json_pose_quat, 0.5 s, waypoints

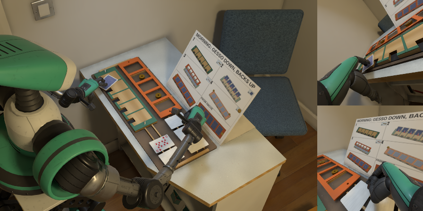R 623 -20 828, 7 64 -77, 96 15 22, 0, tips 21 44 80, 17 47 124, 6 44 74, -10 40 66, -23 39 59. L 410 352 787, 38 21 -90, -85 -30 -43, 96, tips 15 12 123, 24 -107 124, 7 -107 125, -10 -41 66, -22 -39 60. Base. Camera -154 -789 2099, 42 52 -74, 78 -62 1
{"right": {"position": [0.623, -0.020, 0.828], "rotation": [0.179, -0.581, -0.738, -0.291], "gripper": 0.000, "thumb": [0.021, 0.044, 0.080], "index": [0.017, 0.047, 0.124], "middle": [0.006, 0.044, 0.074], "ring": [-0.010, 0.040, 0.066], "little": [-0.023, 0.039, 0.059]}, "left": {"position": [0.410, 0.352, 0.787], "rotation": [0.201, -0.799, 0.558, -0.096], "gripper": 0.096, "thumb": [0.015, 0.012, 0.123], "index": [0.024, -0.107, 0.124], "middle": [0.007, -0.107, 0.125], "ring": [-0.010, -0.041, 0.066], "little": [-0.022, -0.039, 0.060]}, "base": [0.000, 0.000, 0.000]}

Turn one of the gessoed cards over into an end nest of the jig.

{"right": {"position": [0.623, -0.019, 0.828], "rotation": [0.177, -0.583, -0.738, -0.291], "thumb": [0.022, 0.044, 0.081], "index": [0.017, 0.049, 0.125], "little": [-0.022, 0.038, 0.059]}, "left": {"position": [0.409, 0.371, 0.785], "rotation": [0.190, -0.764, 0.607, -0.103], "index": [0.025, -0.106, 0.125], "middle": [0.006, -0.107, 0.126], "little": [-0.021, -0.039, 0.060]}, "base": [0.000, 0.000, 0.002]}
